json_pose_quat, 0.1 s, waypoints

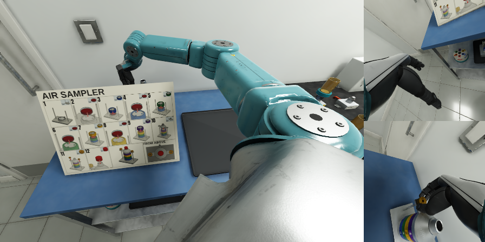R 655 -372 1002, -1 0 -100, 100 -6 -1, 18, tips 15 30 124, 22 63 126, 4 64 125. L 364 196 892, -6 0 -100, -100 0 6, 96, tips 15 12 123, 21 -106 124, 4 -106 125. Base. Head -53 46. Camera 118 -64 1361, 42 -55 -72, -80 -61 0
{"right": {"position": [0.655, -0.372, 1.002], "rotation": [0.002, -0.726, -0.687, 0.003], "gripper": 0.018, "thumb": [0.015, 0.030, 0.124], "index": [0.022, 0.063, 0.126], "middle": [0.004, 0.064, 0.125]}, "left": {"position": [0.364, 0.196, 0.892], "rotation": [0.021, 0.707, -0.707, -0.022], "gripper": 0.096, "thumb": [0.015, 0.012, 0.123], "index": [0.021, -0.106, 0.124], "middle": [0.004, -0.106, 0.125]}, "base": [0.000, 0.000, 0.000], "head": [-0.919, 0.800]}

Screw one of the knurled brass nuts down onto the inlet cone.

{"right": {"position": [0.657, -0.372, 1.003], "rotation": [0.003, -0.860, -0.510, 0.003], "gripper": 0.003, "thumb": [0.017, 0.046, 0.119], "index": [0.021, 0.051, 0.122], "middle": [0.005, 0.059, 0.123]}, "left": {"position": [0.364, 0.195, 0.892]}, "head": [-0.910, 0.800]}
